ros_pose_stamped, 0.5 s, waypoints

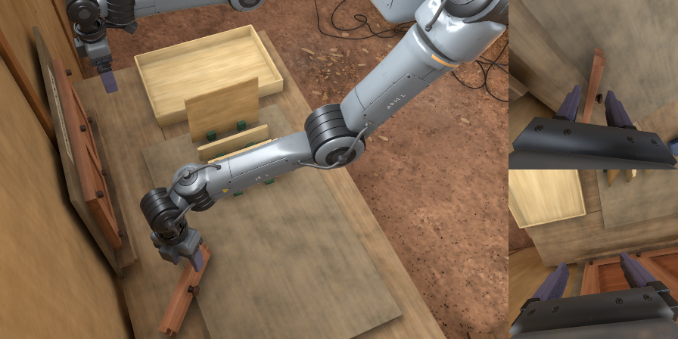R 582 -270 277, 0 0 -100, 0 100 0, 94. L 541 204 116, -8 13 -99, -72 68 15, 46. Base. Camera 557 682 1180, -19 -51 -84, -93 36 -1
right_pose: {position: {x: 0.5820, y: -0.2701, z: 0.2767}, orientation: {x: 0.000, y: 1.000, z: 0.000, w: 0.000}}
right_gripper: {position: 0.0940}
left_pose: {position: {x: 0.5413, y: 0.2043, z: 0.1162}, orientation: {x: 0.392, y: -0.917, z: -0.075, w: 0.014}}
left_gripper: {position: 0.0462}
base: {forward: 0.0000, left: 0.0000, turn_left: 0.000}

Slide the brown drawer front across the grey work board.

left_pose: {position: {x: 0.5377, y: 0.2116, z: 0.0549}, orientation: {x: 0.392, y: -0.917, z: -0.070, w: 0.015}}
